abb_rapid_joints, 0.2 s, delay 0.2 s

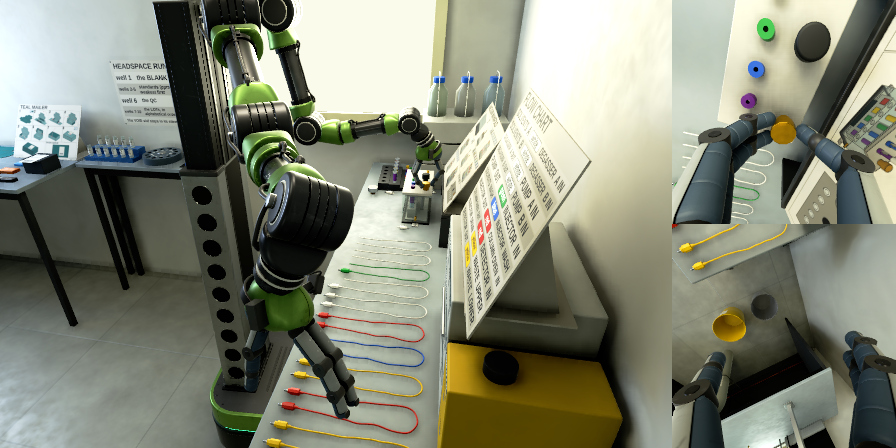R joints 65 58 40 -25 -108 -46, 342 -878 322, 17 -27 -95, 91 -33 26, 126, tips 0 -75 146, 12 74 147, -12 74 147. L joints -4 5 97 -9 -63 -166, 565 204 156, 0 0 -100, 99 15 0, 22, tips 0 21 145, 12 -18 146, -12 -18 147. Torso joints 825. Base. Camera 458 -1247 757, -13 87 -47, 99 13 -3
T_ROB_R: MoveAbsJ [65.3,57.5,39.8,-25.4,-107.8,-45.6], vmax, fine, tool0;
T_ROB_R: g_MoveTo 126.1;
T_ROB_R: Set_thumb [0.0,-74.8,145.6];
T_ROB_R: Set_index [11.5,73.6,146.7];
T_ROB_R: Set_middle [-11.5,73.6,146.7];
T_ROB_L: MoveAbsJ [-3.6,5.1,96.7,-8.9,-62.6,-166.4], vmax, fine, tool0;
T_ROB_L: g_MoveTo 22.1;
T_ROB_L: Set_thumb [0.0,21.2,145.1];
T_ROB_L: Set_index [11.5,-17.6,146.4];
T_ROB_L: Set_middle [-11.5,-18.5,147.0];
Set_torso [825.3];
Set_base [0.0,0.0,0.0];

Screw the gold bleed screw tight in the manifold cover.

T_ROB_R: MoveAbsJ [65.2,57.6,39.6,-25.5,-107.7,-45.5], vmax, fine, tool0;
T_ROB_L: MoveAbsJ [-8.8,9.6,91.1,-33.9,-79.7,-121.1], vmax, fine, tool0;
T_ROB_L: g_MoveTo 27.9;
T_ROB_L: Set_thumb [0.0,23.7,145.1];
T_ROB_L: Set_index [11.5,-20.6,146.3];
T_ROB_L: Set_middle [-11.5,-21.5,146.9];
Set_base [0.0,0.1,0.0];
